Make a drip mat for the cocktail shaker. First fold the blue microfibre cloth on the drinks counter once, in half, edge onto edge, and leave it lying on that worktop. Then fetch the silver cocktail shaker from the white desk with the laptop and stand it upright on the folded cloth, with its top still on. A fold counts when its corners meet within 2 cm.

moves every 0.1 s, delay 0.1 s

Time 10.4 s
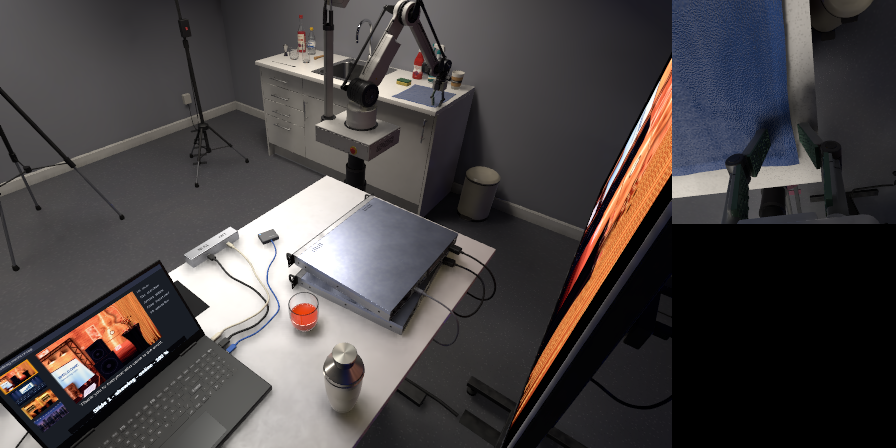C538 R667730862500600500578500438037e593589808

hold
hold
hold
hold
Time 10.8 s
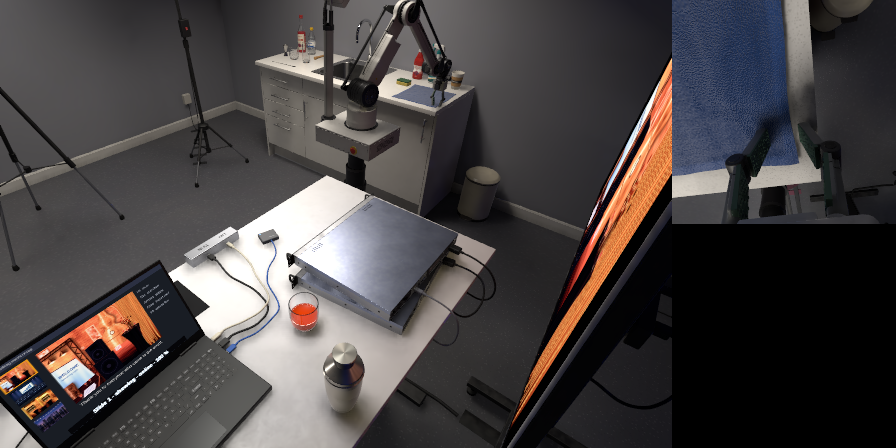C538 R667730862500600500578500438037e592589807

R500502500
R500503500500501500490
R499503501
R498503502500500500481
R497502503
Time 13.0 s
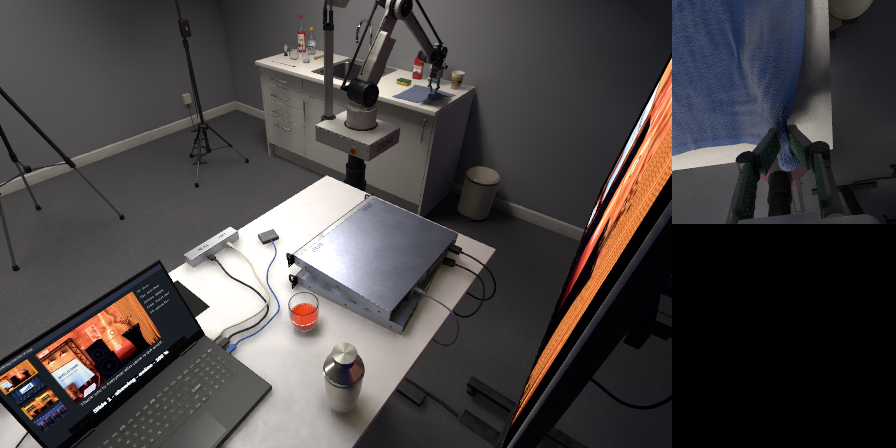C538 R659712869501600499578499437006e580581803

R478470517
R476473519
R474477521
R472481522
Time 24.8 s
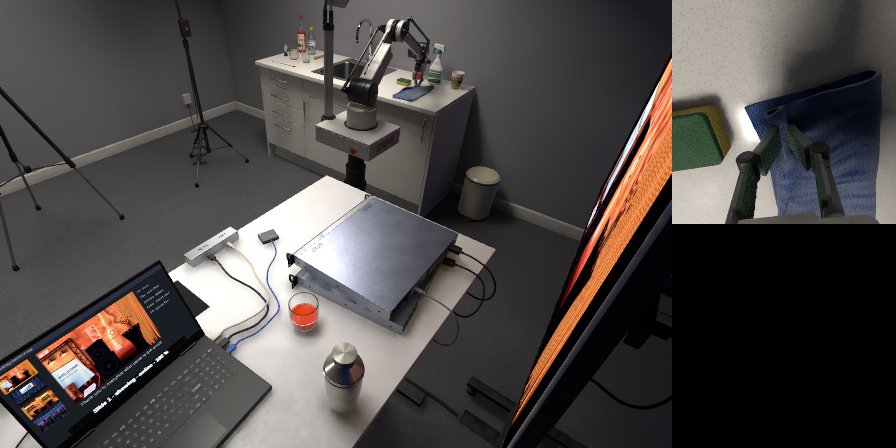C538 R650727947500600500577499436006e588619848

R504501502500499500522
hold
hold
hold
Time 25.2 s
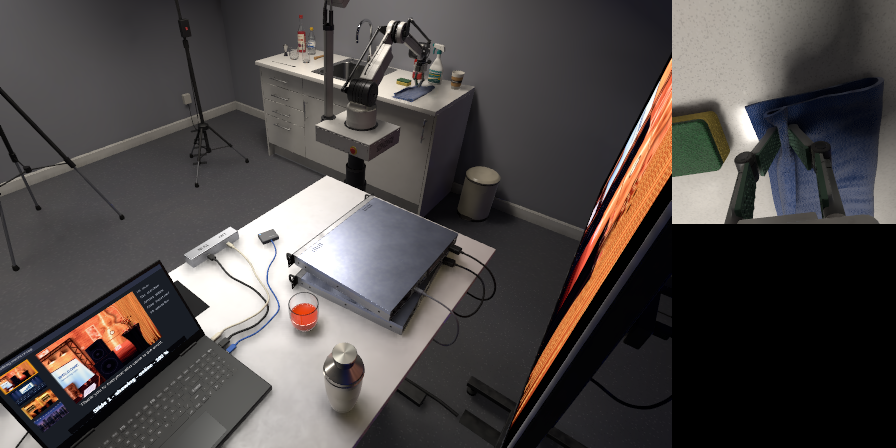C538 R652728948500600500577499436014e589620849

hold
hold
R500498500500500500503
R500488500
R500474500500500500507
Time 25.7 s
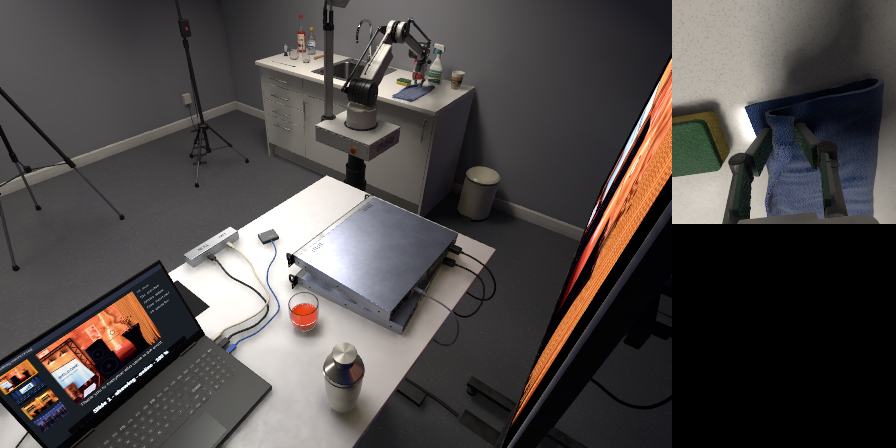C538 R652728948500600500577499436028e589620848

R498458498
R494447494501501500520
R484446483502504498500
R475451473503508495517
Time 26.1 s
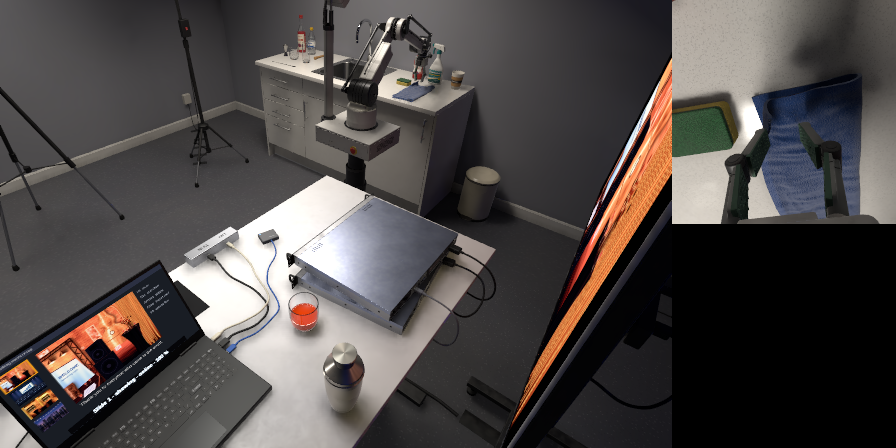C538 R651715947500600500577500436043e587614845

R465460463504510494500
R460468458505511493518
R458473455505512493500
R458475454505512493518
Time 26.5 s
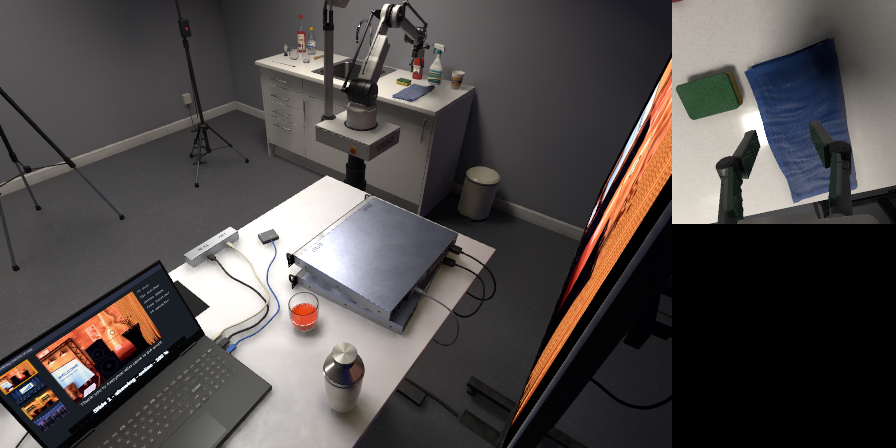C538 R641700936507600504570498428067e576595832

R458476455504512493500
R458476455504512493519
R458475455504512493500
R457475454505511493519
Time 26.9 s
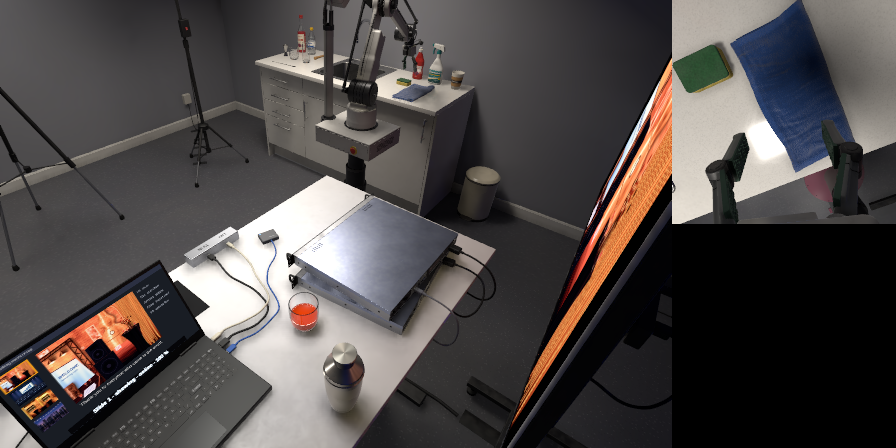C538 R626691920517598508558497419091e562579813

R457475454505511494500
R457476454505512494517
R459476455504512493500
R461477458504511493511
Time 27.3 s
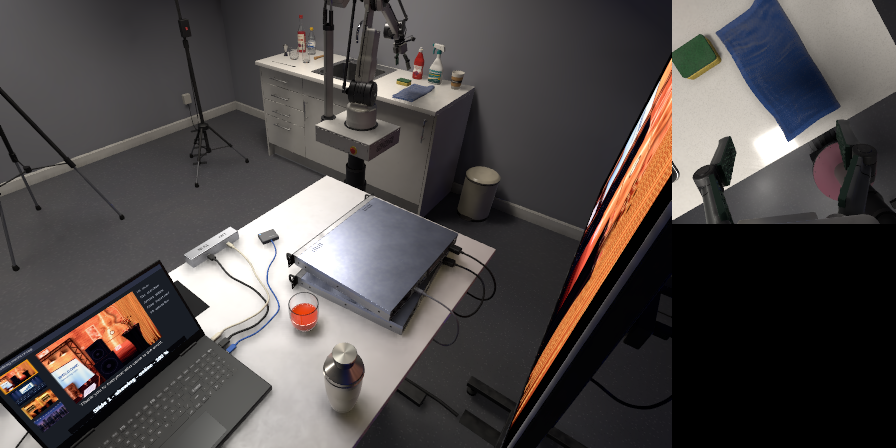C538 R611682904526596512546498411116e549570793

R467481465503509495500
R476486473503507496500
R486492484
hold
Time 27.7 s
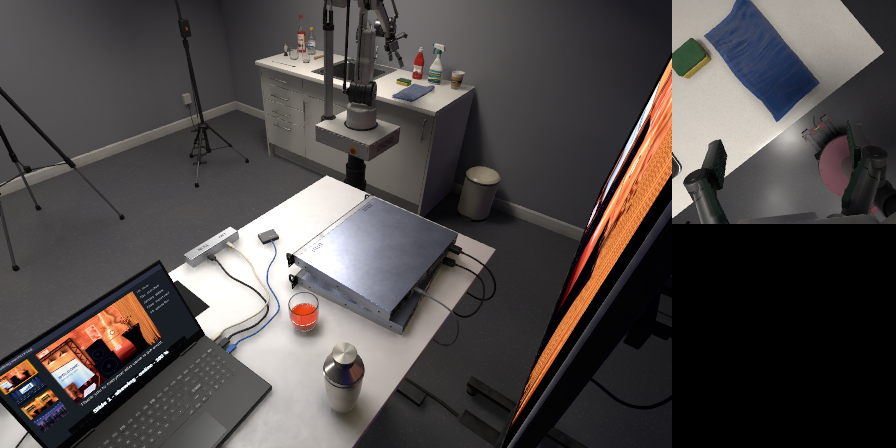C538 R599675891535593513535500406126e540567775

hold
hold
hold
B499500497
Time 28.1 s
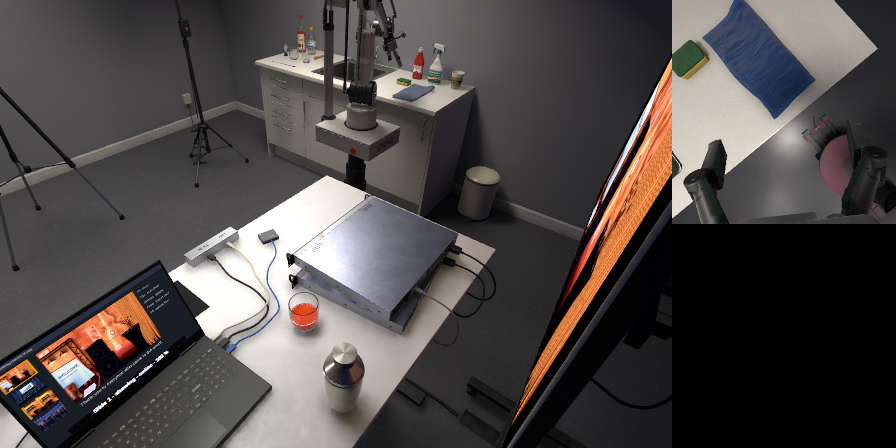C538 R597674889536593513534500406126e539567772

B497500491
B496500483
B494500476
B492500470
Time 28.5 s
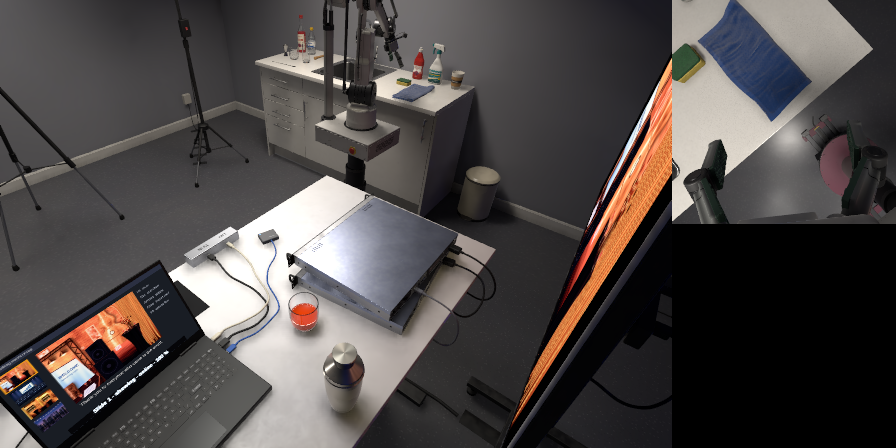C538 R600674887536593512531500405126e539567771

B489499464
B487499458
B486499452
B484497446
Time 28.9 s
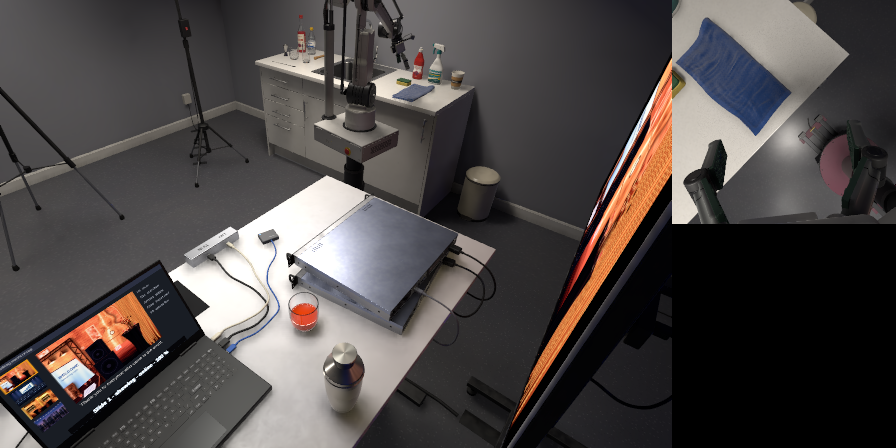C538 R610674875537593508521500402126e537567767

B482496441
B480496436
B478494432
B477492429
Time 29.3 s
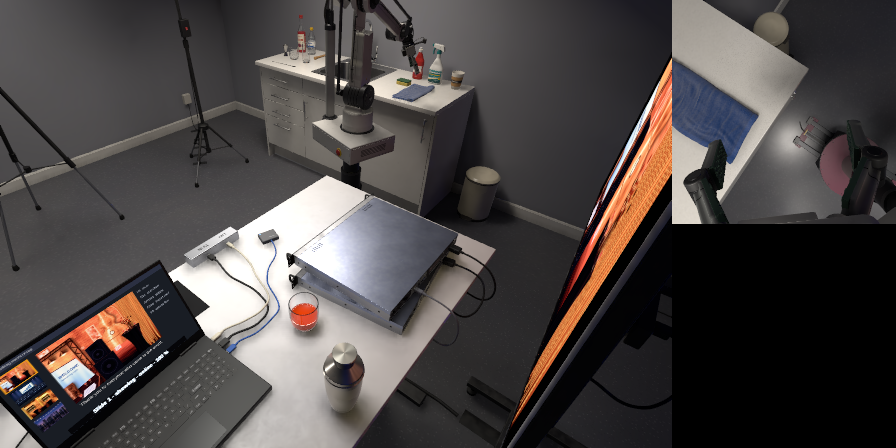C538 R625674853537593501503500400126e534567759

B476490425
B475488422
B474487420
B475485418
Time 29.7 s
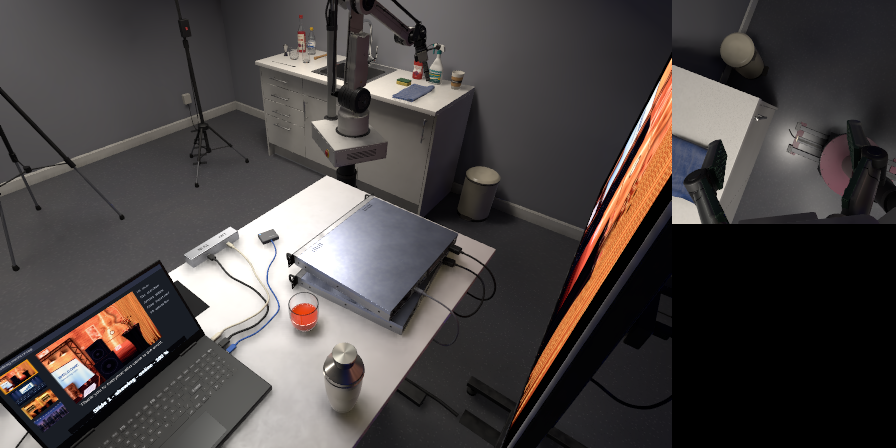C538 R638675819537593493481500402126e528567748

B476482417
B476480416
B477479416
B479478417
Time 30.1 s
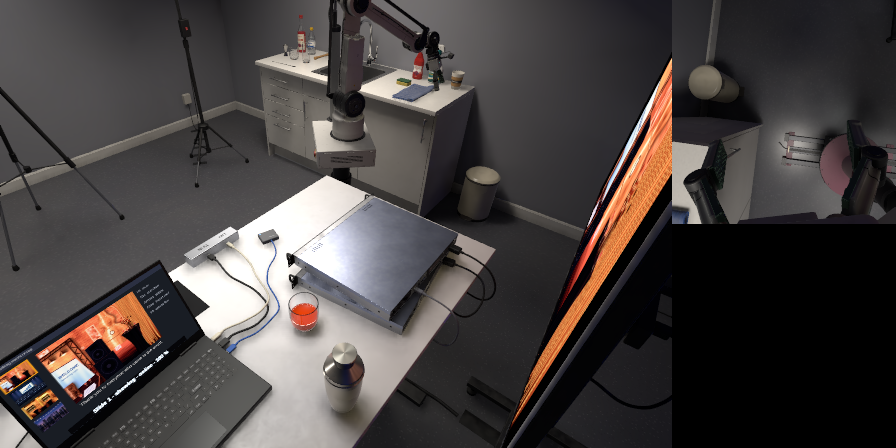C538 R645675776534593484457500410126e521567735

B481477418
B483477419
B485477421
B487477424
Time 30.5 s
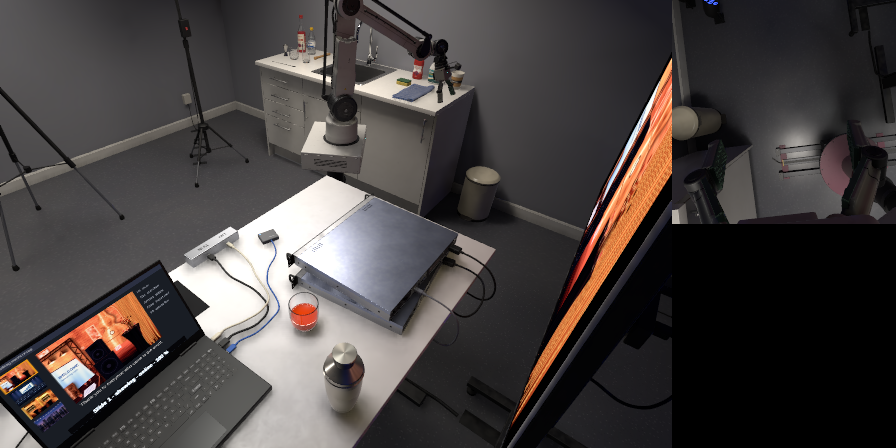C538 R644674736529593477438500422126e513567722

B489478427
B491479431
B493480435
B495482439
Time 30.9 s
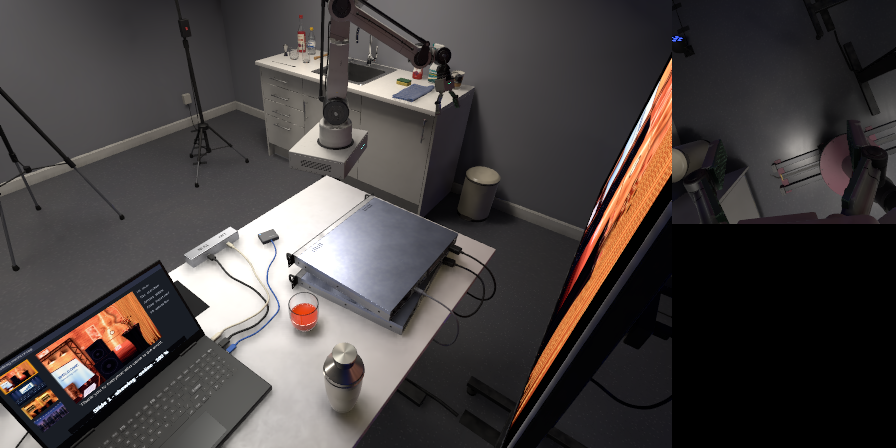C538 R634674690523593470420500440126e505567711

B496484444
B497485450
B498487456
B499489462
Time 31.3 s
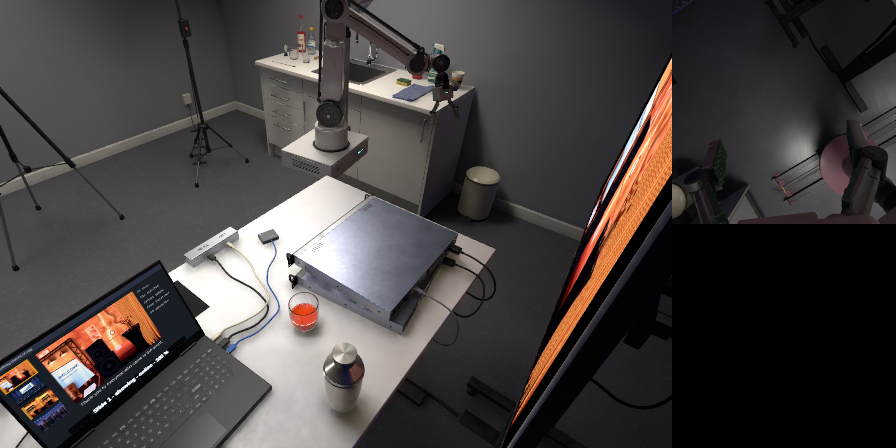C538 R623674661517593467411500455126e500567703

B500491468
B499493474
B499495480
B500497488
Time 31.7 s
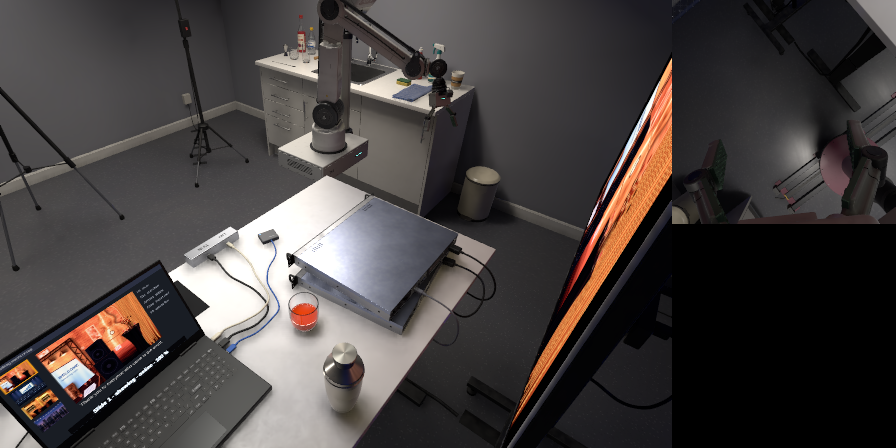C538 R615675644514593465407500464126e496567699

B500499495
B500498499
B501493500
B501487500
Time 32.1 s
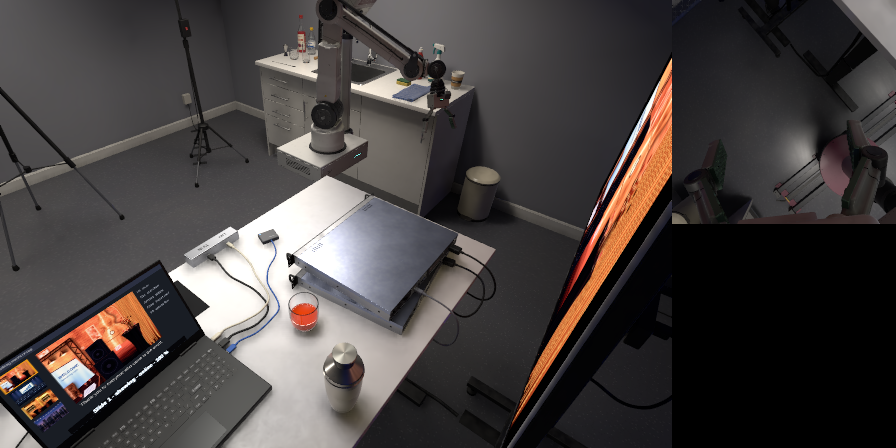C538 R613674640513593465406500466126e496567698

B500480500
B500474500
B500469500
B500464500
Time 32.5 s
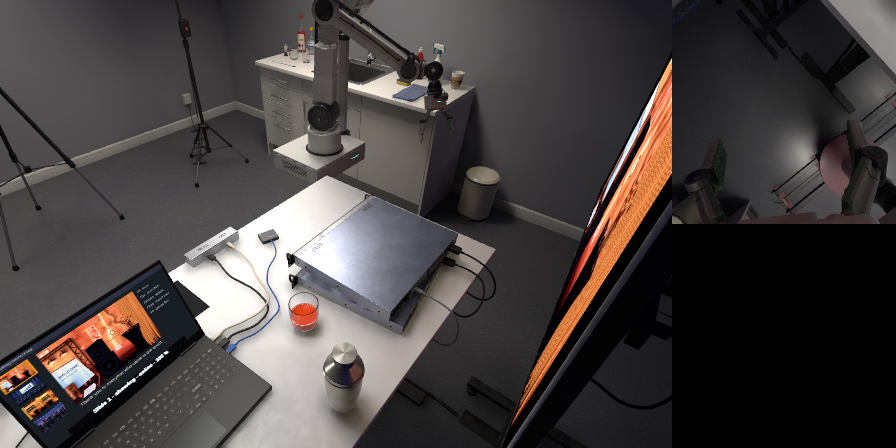C538 R608674634513593464406500466126e491567692

B501459500
B501453500
B500449500
B501445500
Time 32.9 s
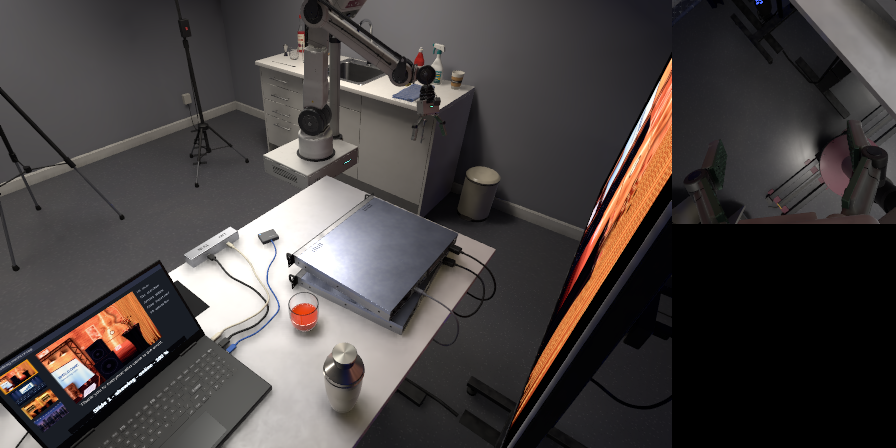C538 R597675620512593464406500466126e479567678

B501441500
B501438500
B501435500
B501433501
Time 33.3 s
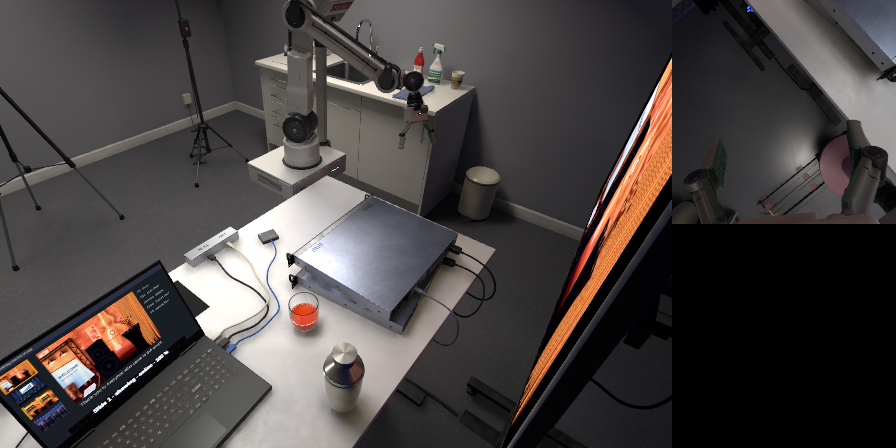C538 R580674601513593464406500466126e463567658

B501430501
B500428500
B501427500
B502427500
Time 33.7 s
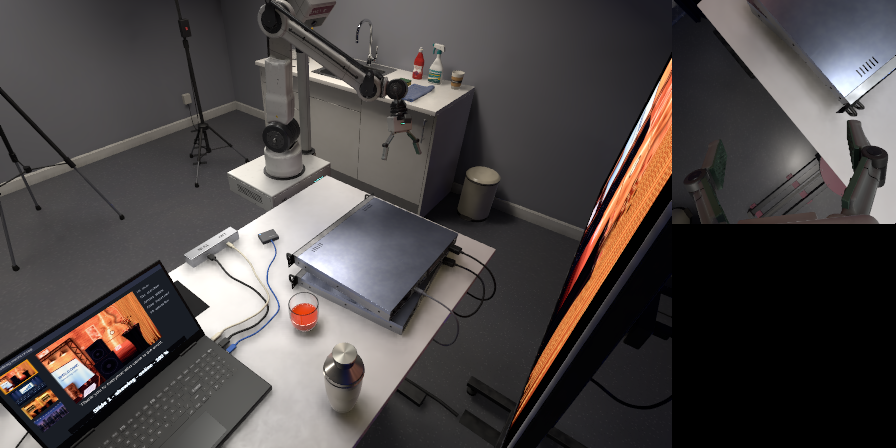C538 R561674577513593464406500466126e444567635

B501427500
B500428500
B501429500
B501430500
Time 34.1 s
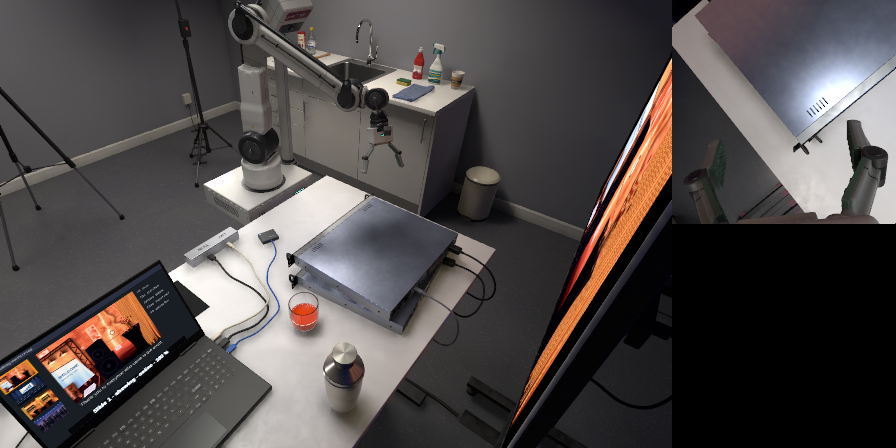C538 R541674552513593464406500466126e423567610

B500431500
B501434500
B501437500
B501440500
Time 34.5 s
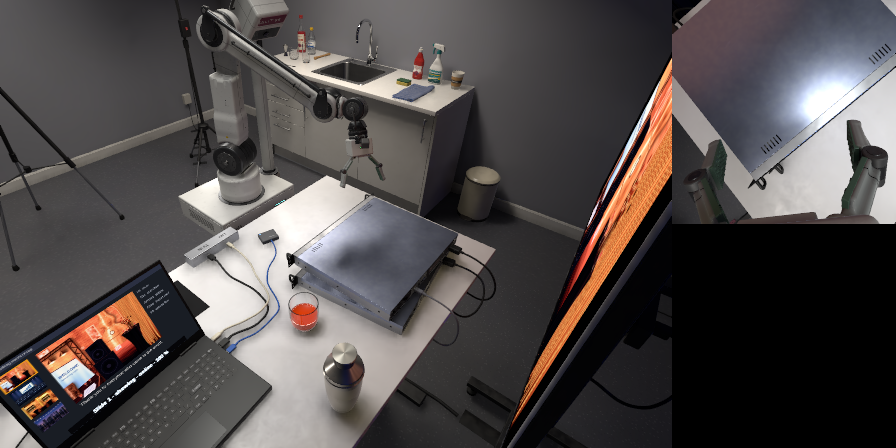C538 R524674532513593464406500466126e404567587

B501443501
B500448501
B500452500
B501457500
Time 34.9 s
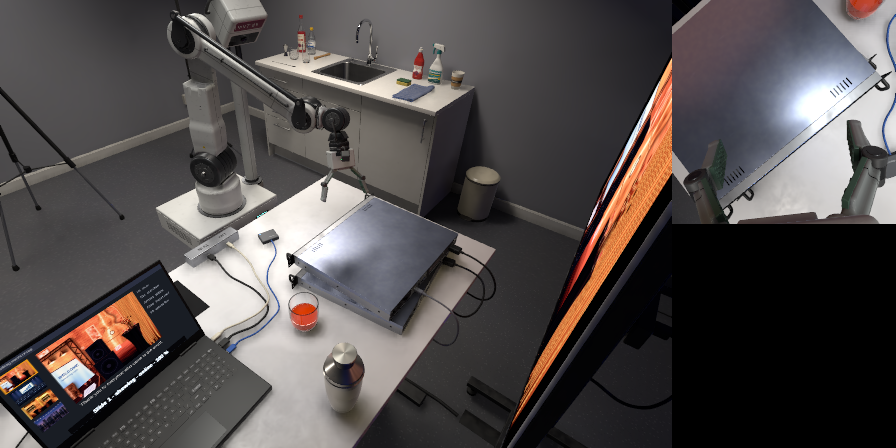C538 R508675512513593465406500466126e388567567

B501462500
B500467500
B500473500
B500479500
